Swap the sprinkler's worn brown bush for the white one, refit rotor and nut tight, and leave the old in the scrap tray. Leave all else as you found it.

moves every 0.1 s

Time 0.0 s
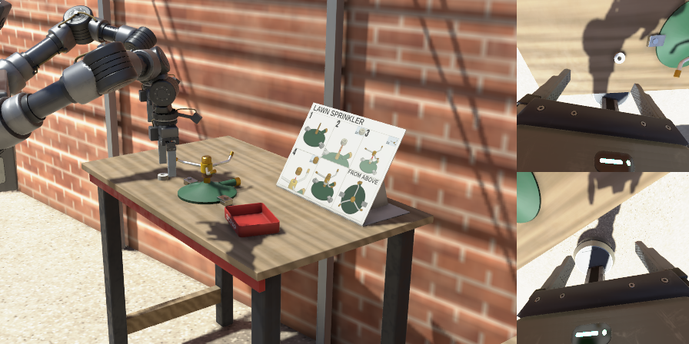C518 R436648704500600500534500406110e414568648 L409648823500600500533500406110e350565838

hold
B504500501
B514500504
B528500508
B542500512
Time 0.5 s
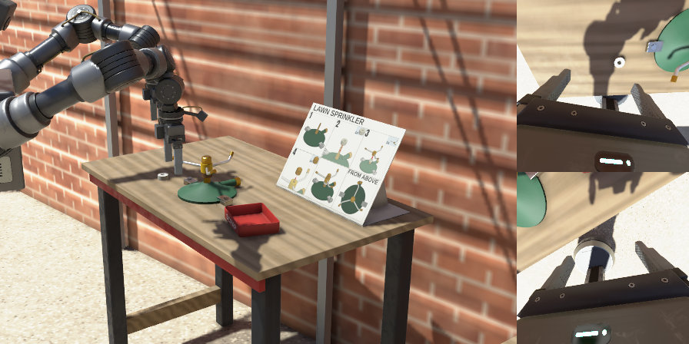C518 R442647708500600500535500406110e419568651 L414647827501600500535500406110e354565840

B553501516
B561501519
B564501519
B563501517
B560501517
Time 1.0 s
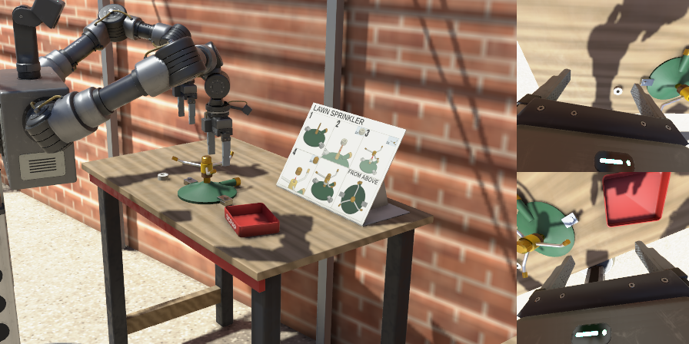C518 R473648730500600500541500409110e452568670 L437648847500600500541500409110e374565855

B552501515
B543501512
B529500508
B515500503
hold
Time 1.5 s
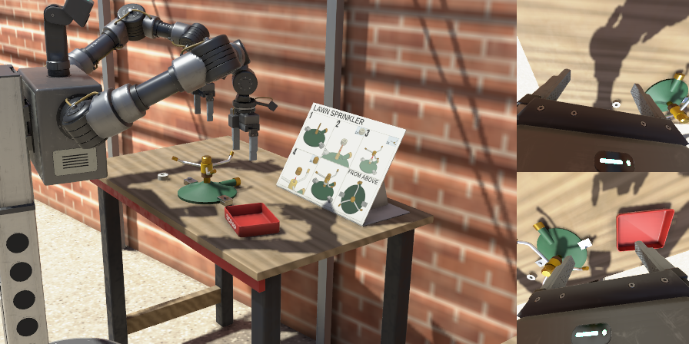C518 R488648742499600500544500410110e471568683 L449649857500600500544500410110e387565865

hold
hold
hold
hold
hold
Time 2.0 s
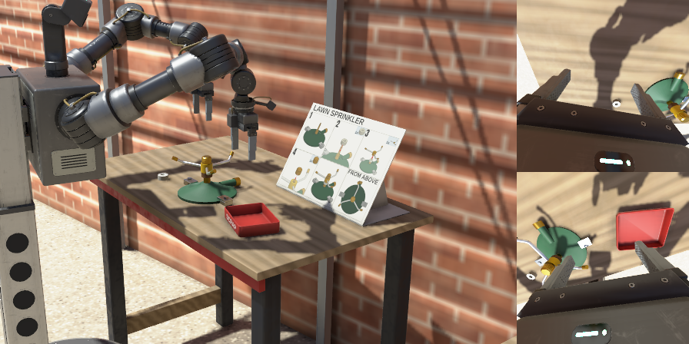C518 R487648742500600500544500410110e471568683 L448648857500600500544500410110e387565865

hold
R492500507500498500493e497494507
R484501518500495500478e495490516
R472503533500490500500e494489528
R463503542500487500468e495493536
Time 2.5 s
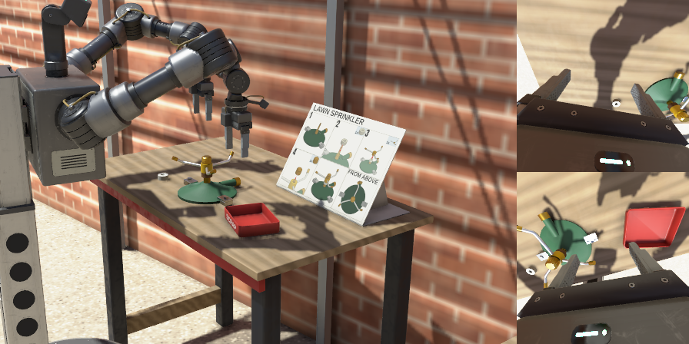C518 R480649749500600500551500414083e470565688 L448648857500600500544500410110e387565865

R457504548500486500500e495496543
R456504549500485500482e493498547
R457506549500485500500e491499548
R459507546500486500495e489501547
R468511535501490500500e492505536
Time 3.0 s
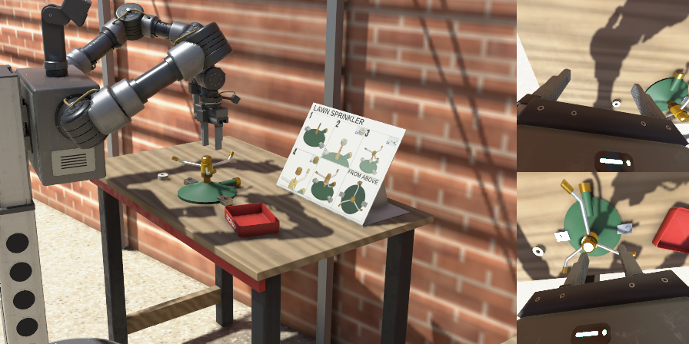C518 R460651771500600499569499428053e466564710 L448648857500600500543500410110e387565865

R480513522501494501500
R491510509
hold
hold
R500500500
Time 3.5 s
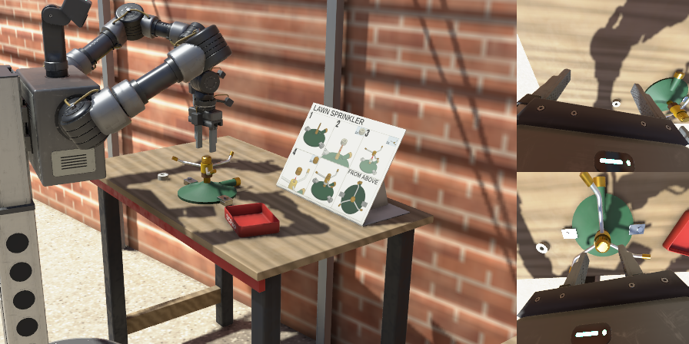C518 R457655775499600500572501430053e465566716 L448648856500600500543500410110e387565864

hold
R500503500500500500497
R500508500500501500497
R500515500500501500495
R500519500500502500500
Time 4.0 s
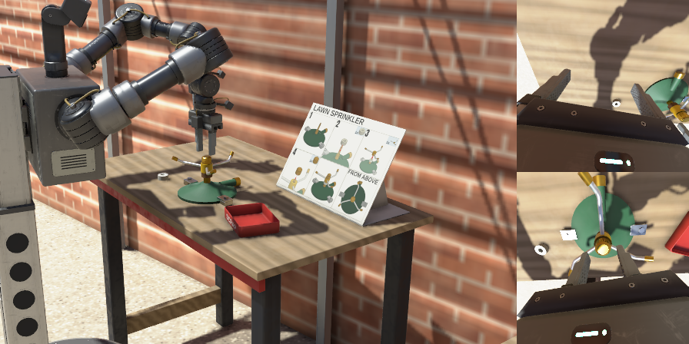C518 R457657775499600500571501430048e466568717 L448648857500600500544500410110e387565864

R501520501500503499500
R500517500
R500512500500502500500
hold
R501502500500500500497
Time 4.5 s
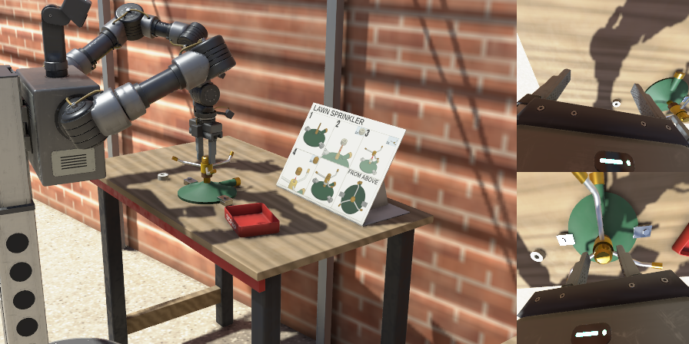C518 R457664775500600500569500427048e468573718 L448648857500600500544500410110e387565864

hold
R500500500500500500460
R500500500500500500460
R500500500500500500468
R499500500
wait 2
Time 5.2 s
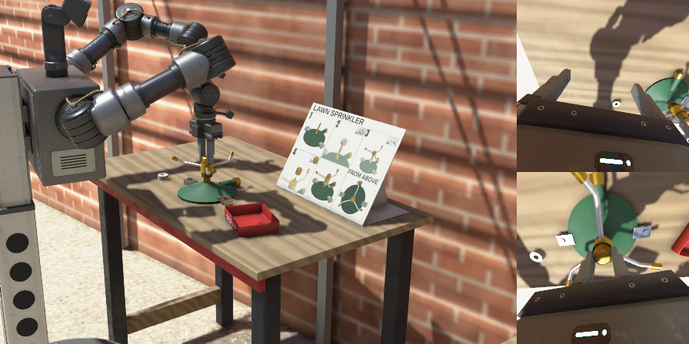C518 R457665775500600500569500428029e468573718 L448648857500600500544500410110e387565864

R499500500500477500500e497494501
R499500500500453500500
R500499500500437500500
R500499501500435500500e493488502
R499499501500434500500
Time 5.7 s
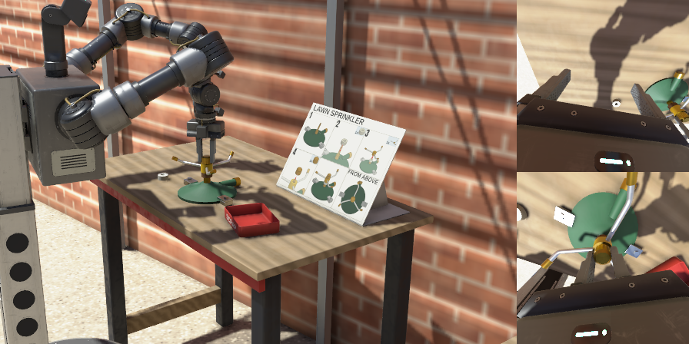C518 R457665775500600500599500487029e466570719 L448648856500600500543500410110e387565865

R499499501500434500500
R499499501500434500500e493489503
R499499501500434500500
R499499501500434500500e491488504
R498499501500434500500
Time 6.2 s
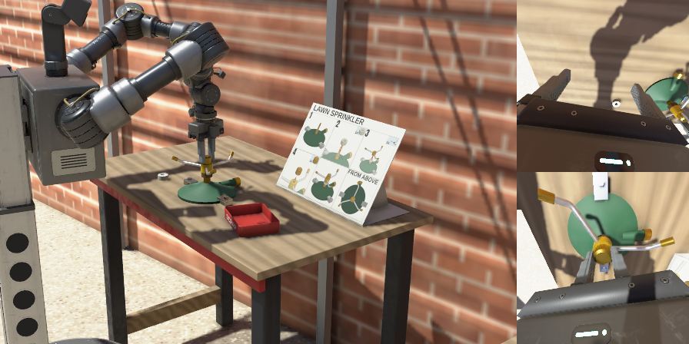C518 R457665775500600500568500574029e463565720 L448648856500600500543500410110e387565865

R498499500500434500500e490488504
R498499500500435500500
R498499500500435500500
R498499500500434500500e490489504
R498499500500435500500
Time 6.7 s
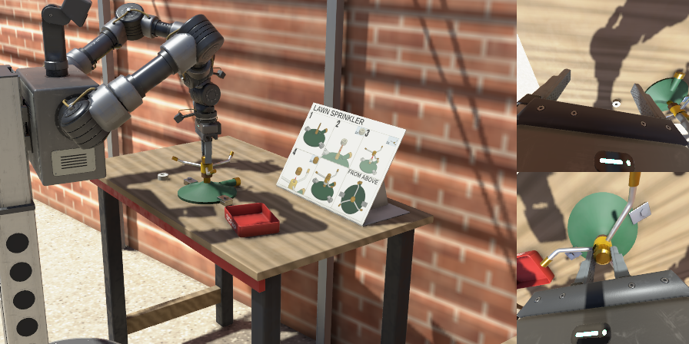C518 R457664775500600500468500595029e458560722 L448648857500600500544500410110e387565865

R498499500500434500500e497497501
R498499499500435500500
R498499499500435500500e502502499
R499499499500435500500
R499499499500435500500e499499500
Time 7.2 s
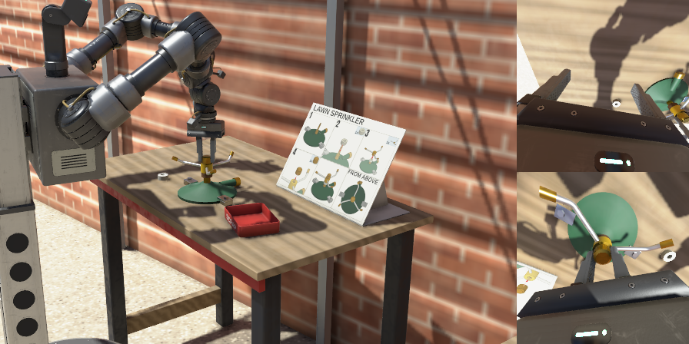C518 R457664776500600500400500508029e457559722 L448648857500600500544500410110e387565865

R499499499500435500500e500500500
R499499499500435500500
R499499499500434500500e502502499
R500499499500434500500
R500499499500435500500e501501499
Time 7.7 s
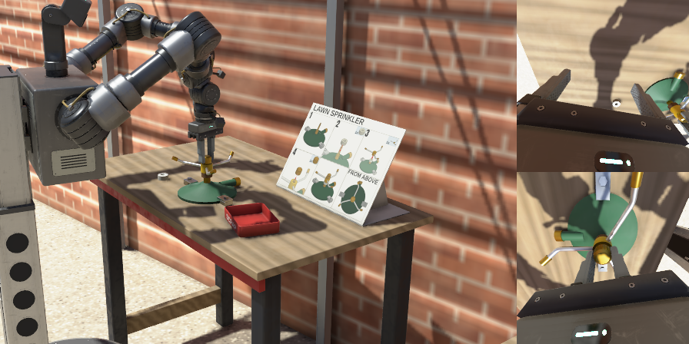C518 R457664776500600500444500417029e457559722 L448648857500600500544500410110e387565865

R500499499500435500500e500500500
R500499499500436500500
R500499500500438500500
R500499500500459500500
R500499500500480500500
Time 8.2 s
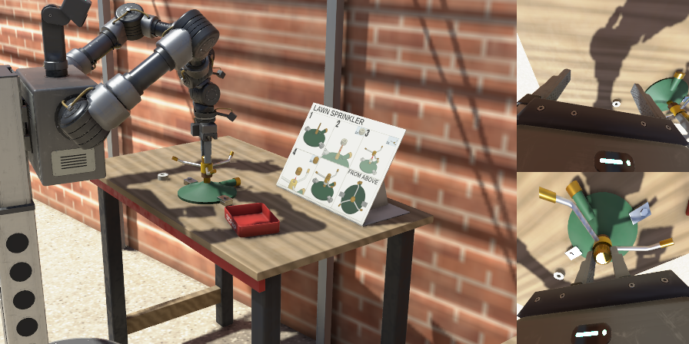C518 R457664775500600500536500407029e456557723 L448648857500600500544500410110e387565865

hold
hold
hold
R500500500500500500510
hold
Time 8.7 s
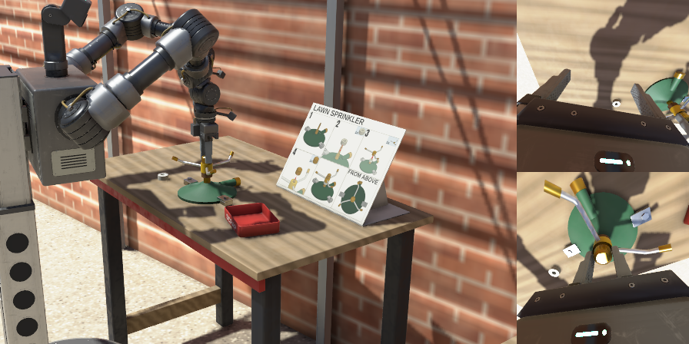C518 R457664775500600500540500409038e456557723 L448648857500600500543500410110e387565865

hold
hold
R500500500500514500500
R500500500500537500500
R500500500500558500500
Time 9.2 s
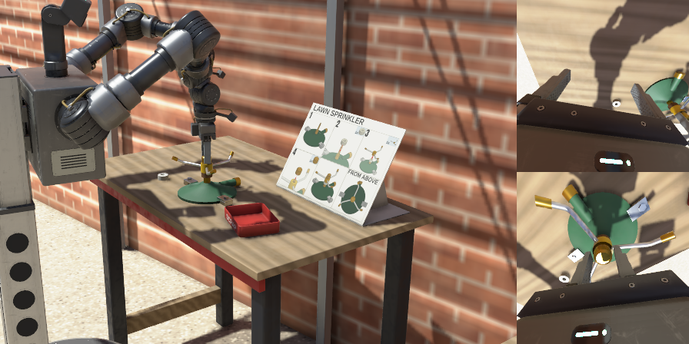C518 R457664775500600500512500401039e457558723 L448648857500600500544500410110e387565865

R500499500500567500500
R500499500500568500500e508509496
R500500500500568500500
R499500500500569500500
R499500500500569500500
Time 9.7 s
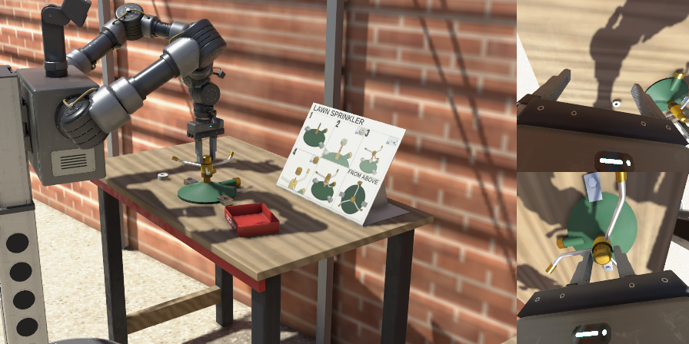C518 R457664775500600500416500445039e461563720 L448648857500600500544500410110e387565865

R500500500500569500500e507509497
R500500499500569500500
R500500499500569500500
R499500500500569500500
R500500500500569500500
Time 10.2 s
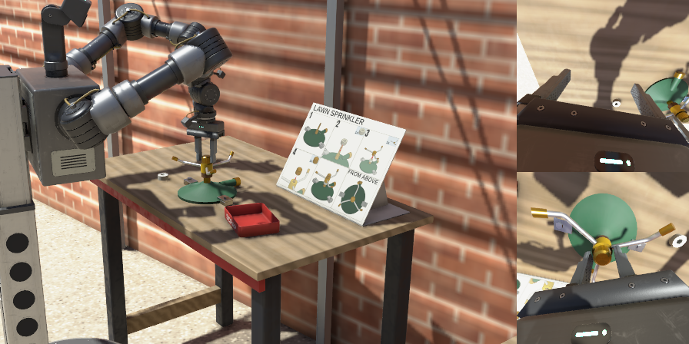C518 R457664775500600500415500552039e465569719 L448648857500600500544500410110e387565865

R500500500499569500500e505509500
R500500500499569500500
R500500500500569500500
R500500500500569500500
R500500500500569500500e504508499
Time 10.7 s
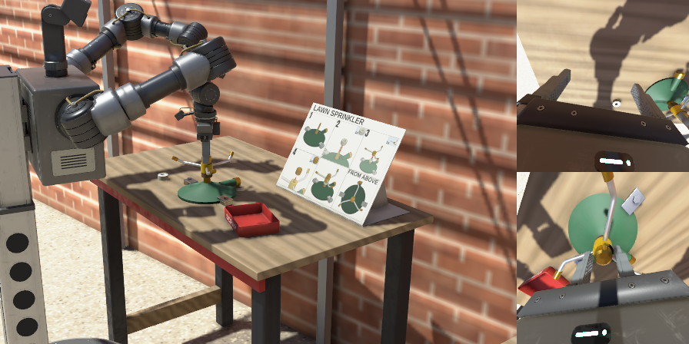C518 R457664775500600500510500599039e468574718 L448648857500600500544500410110e387565865

R500500500500568500500e499498501
R500500500500568500500
R499499500500568500500e501502500
R499500500500569500500e499499501
R500500500500556500461
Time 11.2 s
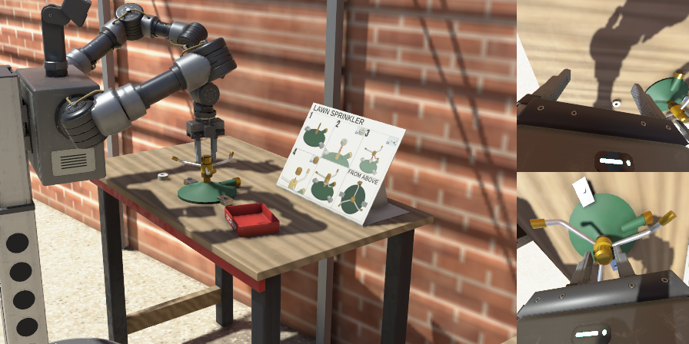C518 R457664775500600500594500535039e469575718 L448648857500600500544500410110e387565865

R500500500500532500500
hold
hold
hold
hold
R499500499500486500500e497494501
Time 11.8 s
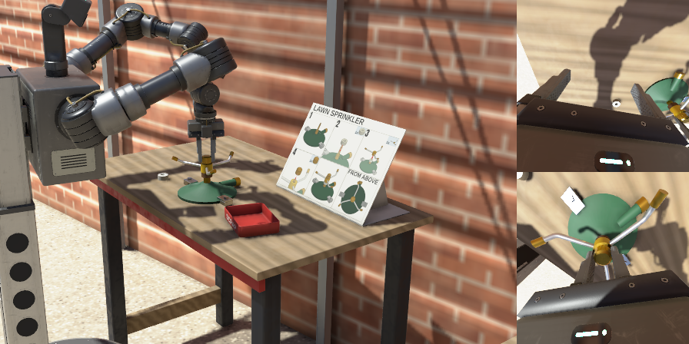C518 R457664776500600500598500518029e469574718 L448648857500600500544500410110e387565865

R499500499500462500500
R499499499499442500500
R499499499499433500500e493489502
R499499499500431500500
R499499499500430500500
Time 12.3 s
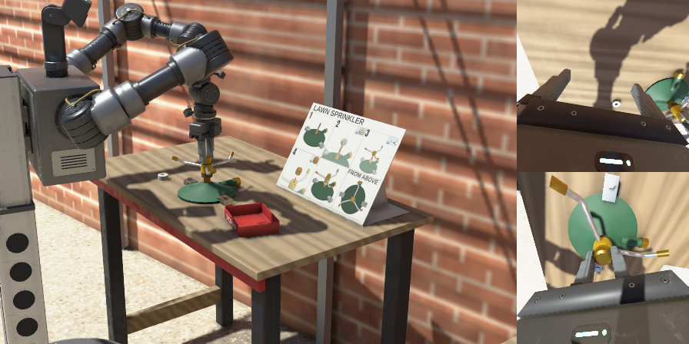C518 R457664775500600500542500591029e466570719 L448648857500600500544500410110e387566865

R500499499500431500500e492488503
R500499500500431500500
R500499500500431500500
R500499500500431500500e491488504
R500499500500431500500
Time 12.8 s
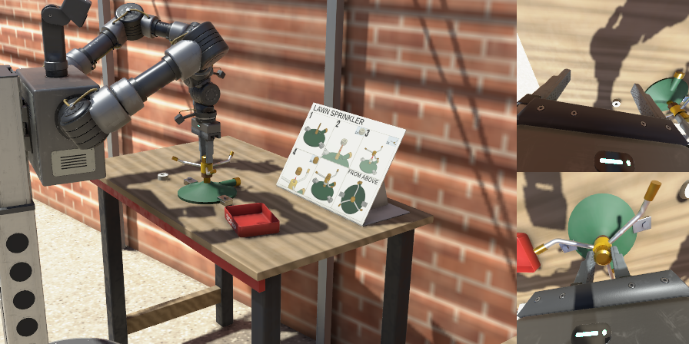C518 R457664775500600500436500577029e463565720 L448648856500600500543500410110e387565864

R500499500500431500500
R499499500500431500500
R499499500500430500500e489488505
R499499500500431500500
R499499500500431500500
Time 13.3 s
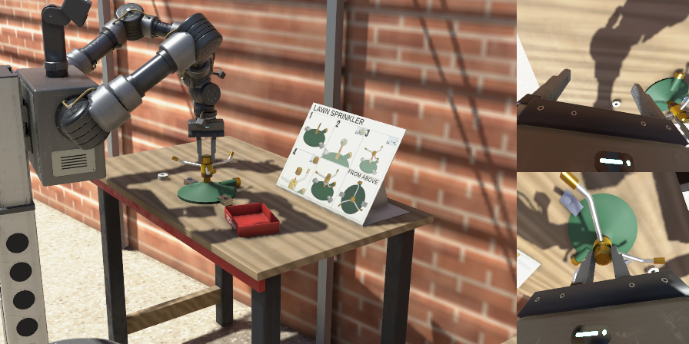C518 R457664775500600500403500476029e458560722 L448648857500600500543500410110e387566864

R499499500500430500500e497497502
R499499500500431500500
R499499500500431500500e501501500
R499499500500431500500
R499499500500431500500
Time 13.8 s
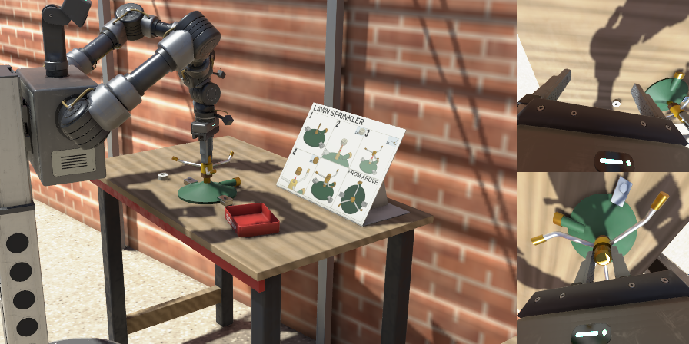C518 R457664775500600500479500402029e457558722 L448648857500600500544500410110e387565865

R498499500500431500500
R498499500500444500500
R498499500500469500500
R498500500500489500500
hold
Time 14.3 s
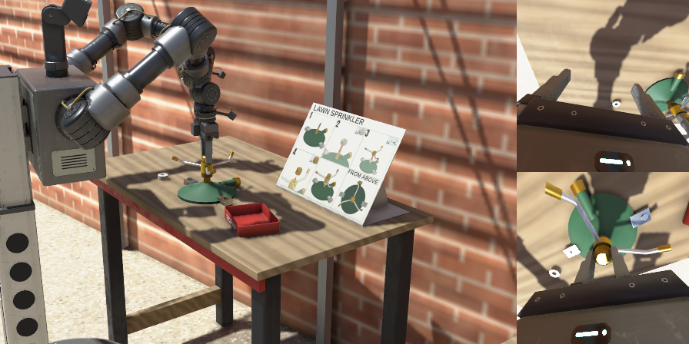C518 R457664775500600500540499408029e454556724 L448648857500600500544500410110e387565865

hold
R498500500500500501510
hold
hold
R500499499
R501499499500505500500
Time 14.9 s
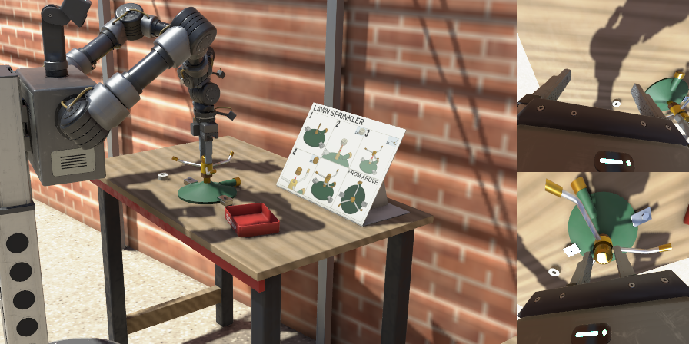C518 R457664775500600500541500409039e454556724 L448648857500600500544500410110e387565865

R501500500500525500500
R500500500500549500500
R500500500500564499500
R500500500500569499500e509508495
R500500500500569500500
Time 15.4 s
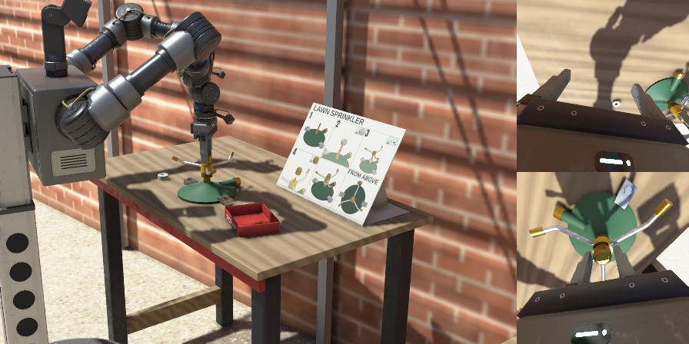C518 R457664775500600500469500405039e458559722 L448648857500600500544500410110e387565865

R500500500500570500500
R500500500500569500500
R500500500500569500500e508510496
R500500499500569500500
R499500500500568500500
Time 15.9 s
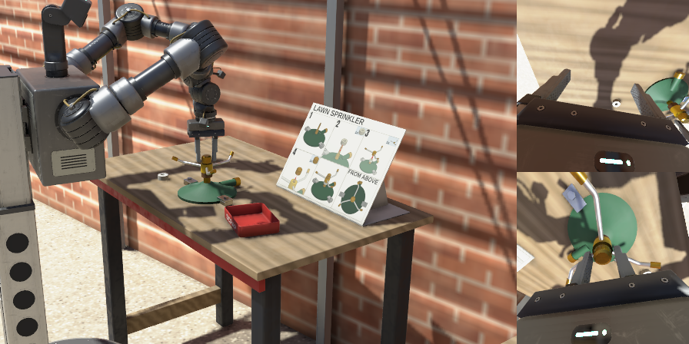C518 R457664775500600500403500477039e462564720 L448648857500600500544500410110e387566865

R499500500500568500500
R500500500500569500500e507509498
R500500499500569500500
R500500500500569500500
R500500500500569500500
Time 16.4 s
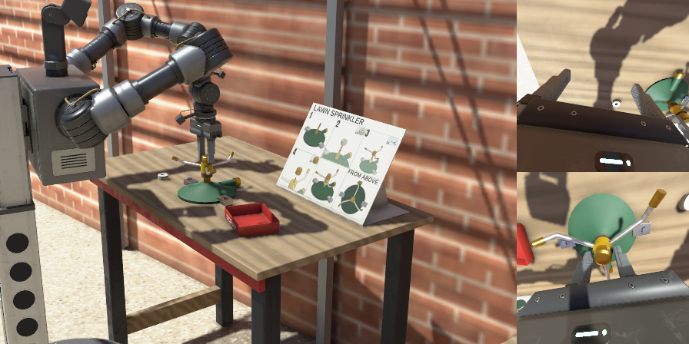C518 R457664775500600500445500584039e466569719 L448648857500600500544500410110e387565865

R500500500499570500500e505510500
R500500500499570500500
R500500500500570500500
R500500500500569500500e503505499
R500500500500569500500e499498500
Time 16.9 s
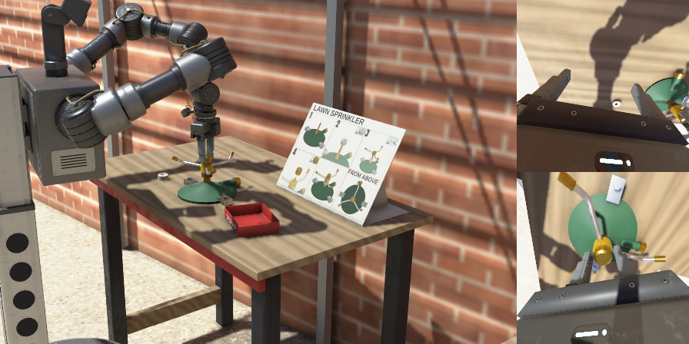C518 R457664775500600500552500586039e469574718 L448648857500600500544500410110e387565865

R500500500500569500500
R499500500500565500461e500501500
R499500500500544500500
R500500499500521500500
hold
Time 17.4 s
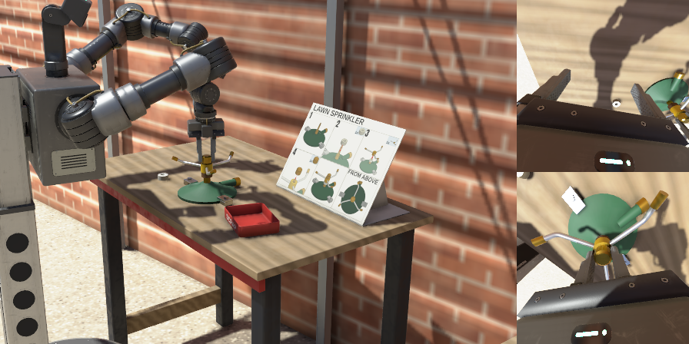C518 R457664776500600500598500518029e468574718 L448648857500600500544500410110e387565865

R499499499500496500500
R499499499499475500500
R499499499499451500500e495490502
R499499499500435500500
R499499499500431500500
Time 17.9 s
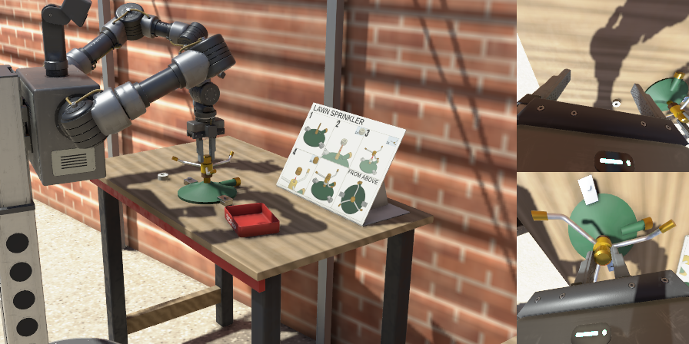C518 R457664776500600500584500554029e467572719 L448648857500600500544500410110e387565865

R500499499500431500500e492488502
R500499499500430500500
R500499499500430500500
R500499500500431500500e491487504
R500499500500431500500
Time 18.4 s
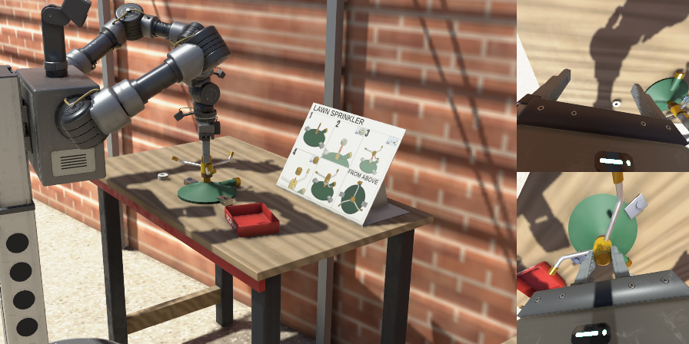C518 R457664775500600500476500597029e464567719 L448648857500600500544500410110e387565864

R500499500500431500500
R500499500500431500500
R500499500500431500500e491488504
R500499500500431500500
R499499500500431500500
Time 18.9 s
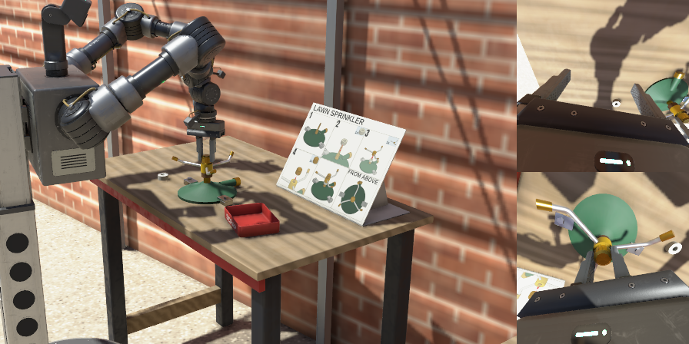C518 R457664775500600500402500521029e460561721 L448648856500600500543500410110e387565865

R499499501500430500500e489488504
R499499501500430500500
R499499501501431500500e496496501
R499499500501431500500
R499499500500430500500e503502498
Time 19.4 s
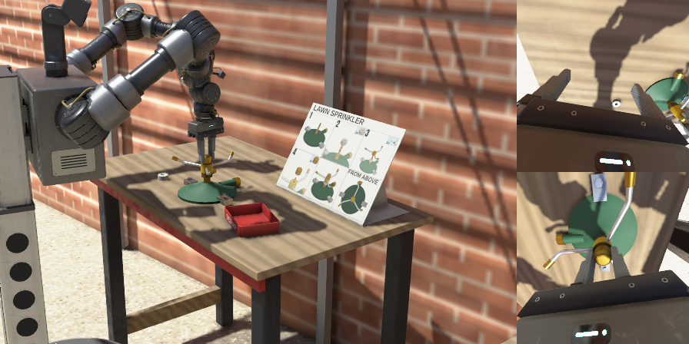C518 R457664775500600500439500421029e457558722 L448648857500600500543500410110e387565865

R498499500500430500500
R498499500500431500500
R498499500500435500500
R498499500500456500500
R498499500500479501500
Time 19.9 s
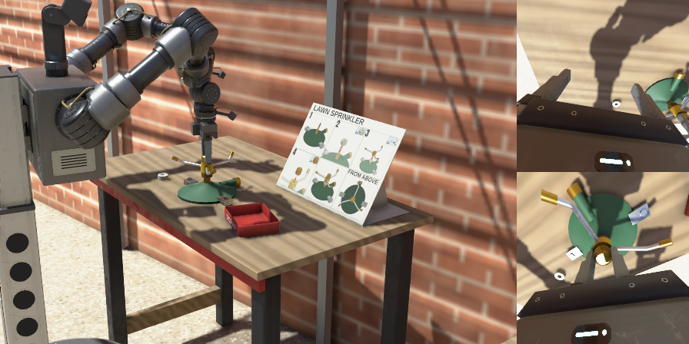C518 R457664775500600500531500405029e455556723 L448648857500600500544500410110e387565865

hold
hold
hold
R498499500500501500510
hold
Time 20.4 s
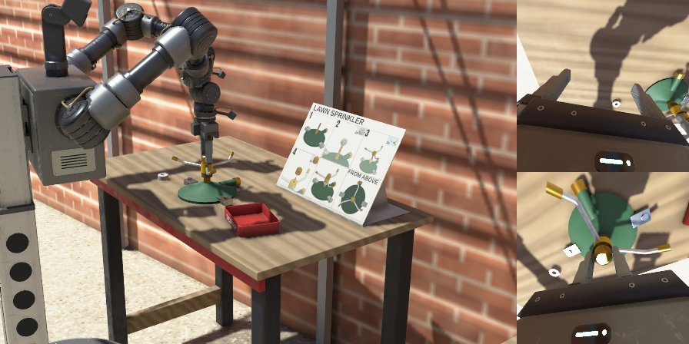C518 R457664775500600500541500409039e455556724 L448648857500600500544500410110e387565865

hold
R500500499
R501500499500513500500
R501500499500537500500
R500500500500558500500
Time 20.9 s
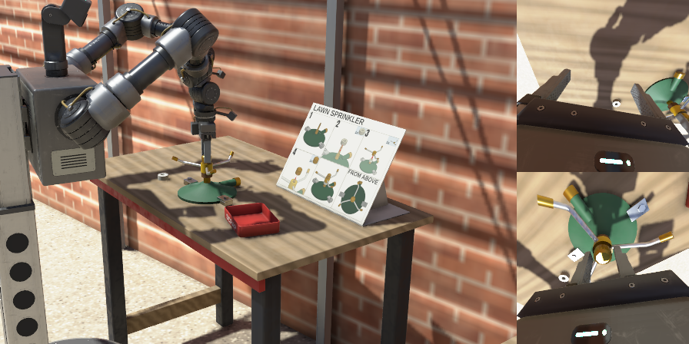C518 R457663775500600500513500401039e456557723 L448648857500600500544500410110e387565865

R500500500500568500500e510510495
R500500500500569500500
R500500500500569500500
R499501500500569500500e509510496
R500500500500569500500
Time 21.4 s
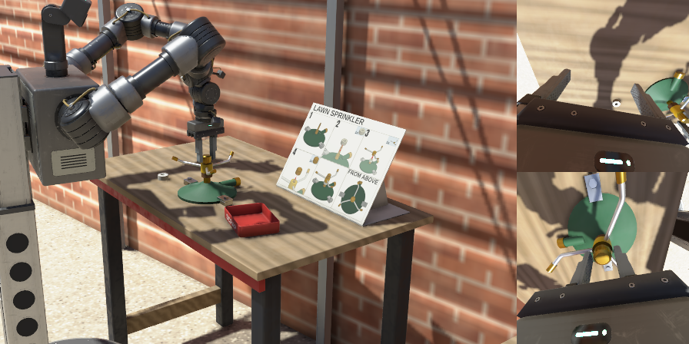C518 R457664775500600500423500436039e460562721 L448648857500600500544500410110e387565865

R500500500500570500500
R500500500500570500500
R500500500500569500500e507510497
R500500500500568500500
R500500500500569500500
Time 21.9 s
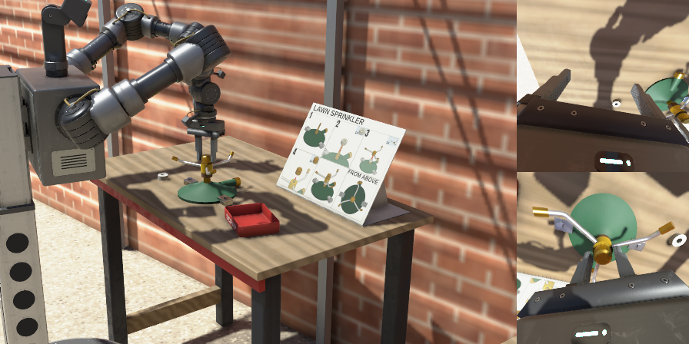C518 R457664775499600500409499542039e464567719 L448648857500600500543500410110e387565865

R499500500500569500500
R500500500499569500500e505508499
R500500499499570500500
R500500500500570500500
R499500500500569500500
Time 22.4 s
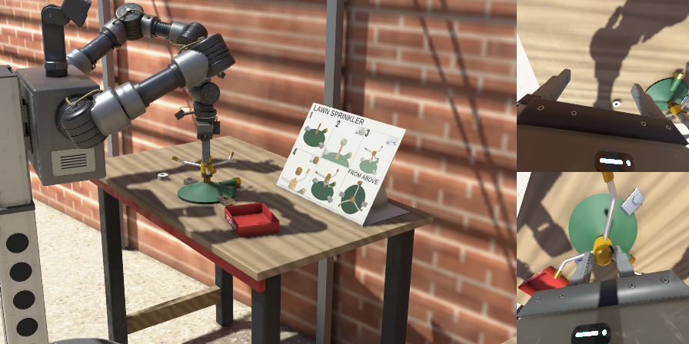C518 R457664775500600500510500599039e467572718 L448648857500600500544500410110e387565865

R500500500500569500500e504508500
R500500500500568500500e499499502
R500500500499569500500
R499499500500569500500e499499501
R499500500500556500461e497496501
